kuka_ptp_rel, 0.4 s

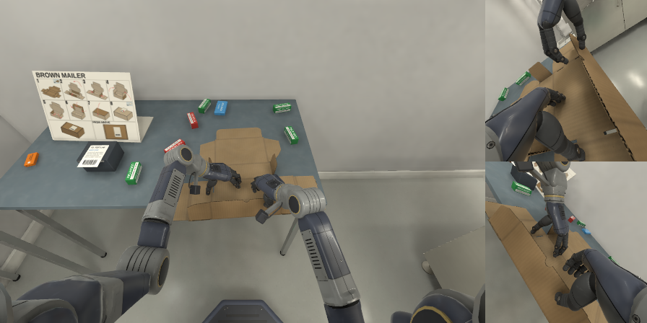R joints 20 3 -34 103 15 -60 -18, 472 -63 69, 16 9 -98, 85 50 18, 45, tips 14 17 125, 21 77 125, 4 77 125, -12 78 122, -27 80 109. L joints 2 31 -8 61 40 -79 -73, 539 74 15, 2 -2 -100, -27 96 -3, 96, tips 16 12 122, 21 -106 124, 4 -108 125, -13 -107 122, -28 -104 102. Torso joints 633. Base. Head 0 50. Camera 108 0 690, 64 0 -77, 0 -100 0

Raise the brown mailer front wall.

R: PTP_REL {A1 3.28, A2 -13.21, A3 6.06, A4 9.38, A5 3.11, A6 -2.65, A7 -14.02}
R: GRIP(45.9)
R: SET_thumb({thumb_x 1.3, thumb_y -1.2, thumb_z -0.1})
L: PTP_REL {A1 -0.02, A2 0.03, A3 -0.01, A4 -0.06, A5 -0.01, A6 0.04, A7 0.00}
L: GRIP(88.4)
L: SET_middle({middle_x 0.2, middle_y 1.2, middle_z 0.0})
